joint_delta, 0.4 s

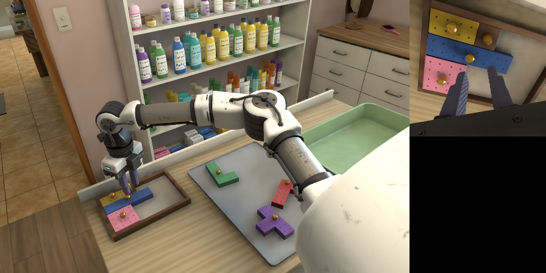R joints 22 101 -99 77 -77 85 23, 823 163 82, 0 -1 -100, 51 -86 0, 28. Torso joints 626. Base. Camera 167 295 668, 71 -42 -57, -53 -84 -5

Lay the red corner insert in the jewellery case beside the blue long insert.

R676531527675511489498500
